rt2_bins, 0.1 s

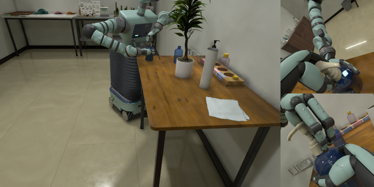R 421 -103 799, -48 85 -22, 87 49 1, 35, tips 18 15 103, 18 64 104, 4 60 106. L 439 -121 855, 0 1 -100, -3 100 1, 21, tips 10 -22 104, 20 -59 105, 4 -53 105. Base. Camera 1445 -951 1180, -70 52 -49, 58 81 2

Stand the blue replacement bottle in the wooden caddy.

0 128 128 129 128 128 128 184 129 122 128 128 131 128 128 131 129 128 128 129 127 128 154 239 128 129 128 128 129 128 128 128 128 128 128 128
